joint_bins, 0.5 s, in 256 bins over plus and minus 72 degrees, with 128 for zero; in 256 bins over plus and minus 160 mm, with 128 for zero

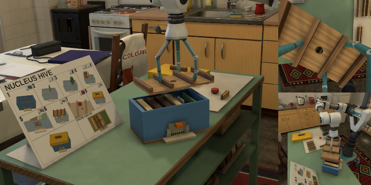R joints 109 7 -95 84 -77 88 26, 475 136 196, -1 -1 -100, -63 -78 1, 122, tips 0 -72 198, 56 33 200, -57 33 199. Torso joints 280. Base. Camera -80 1395 631, 47 -82 -34, -87 -48 -5

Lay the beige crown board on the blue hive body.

125 122 126 122 126 125 130 156 128 128 128 128 128 128 128 128 128 128 128 128 128
